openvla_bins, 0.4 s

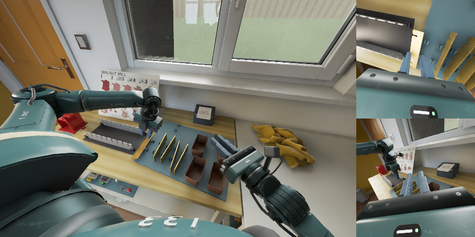R 126 72 420, -49 -54 68, 87 -30 39, 16. L -149 73 598, -26 69 68, 89 44 -10, 24. Base. Head 31 39. Camera 1326, 0 -78 -63

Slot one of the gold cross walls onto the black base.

128 128 128 128 128 128 38 132 144 140 128 122 125 56 128 128 128 128 128
